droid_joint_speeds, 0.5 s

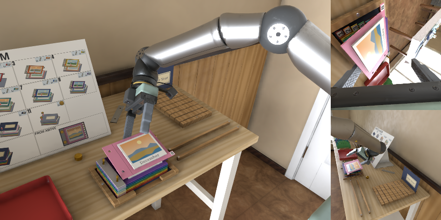R joints -21 56 3 65 47 88 -66, 526 383 106, -58 58 -58, -71 0 71, 110. Torso joints 450. Camera 51 685 536, 65 -54 -53, -61 -79 6

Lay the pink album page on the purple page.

[-0.13, 0.01, -0.11, -0.13, -0.20, -0.10, 0.03, 0.00, 0.000]
